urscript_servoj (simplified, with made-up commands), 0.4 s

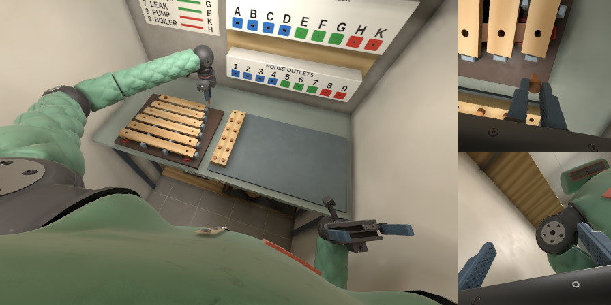R joints -33 4 0 133 0 91 21, 270 -245 1220, -19 5 98, -39 91 -12, 110. L joints 51 51 -61 97 66 -89 -51, 778 350 988, 0 -1 -100, 100 -1 0, 16. Torso joints 886. Base. Camera 123 25 1631, 50 16 -85, 31 -95 0
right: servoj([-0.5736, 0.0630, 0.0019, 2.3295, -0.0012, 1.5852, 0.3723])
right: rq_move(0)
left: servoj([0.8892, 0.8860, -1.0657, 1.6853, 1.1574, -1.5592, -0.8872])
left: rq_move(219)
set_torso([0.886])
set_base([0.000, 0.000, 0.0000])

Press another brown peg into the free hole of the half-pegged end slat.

right: servoj([-0.5723, 0.0634, 0.0032, 2.3276, 0.0016, 1.5854, 0.3729])
left: servoj([0.8583, 0.9537, -1.0543, 1.6618, 1.1744, -1.5128, -0.9650])
left: rq_move(254)
set_base([0.000, 0.000, 0.0001])
